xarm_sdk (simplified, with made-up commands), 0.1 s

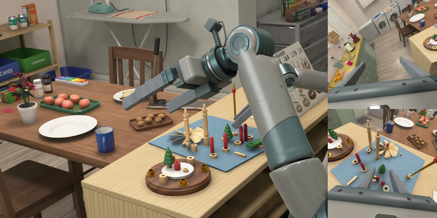R 627 -320 92, 69 17 -71, 24 -97 0, 53. L 460 553 491, 86 1 -52, -21 -91 -36, 128. Base. Camera -105 1473 876, 47 -81 -35, -88 -47 -9
right.set_servo_cartesian([626.9, -320.4, 91.6, -179.9, -45.1, 13.7])
right.set_gripper_position(355)
left.set_servo_cartesian([459.9, 553.5, 491.2, -144.9, -50.9, -41.3])
left.set_gripper_position(850)
base.move(0.0, 0.0, 0.0)

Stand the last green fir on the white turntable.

right.set_servo_cartesian([638.6, -317.2, 78.8, -179.9, -45.2, 13.7])
left.set_servo_cartesian([459.9, 553.3, 491.2, -144.8, -50.9, -41.4])
base.move(0.1, 0.1, 0.0)
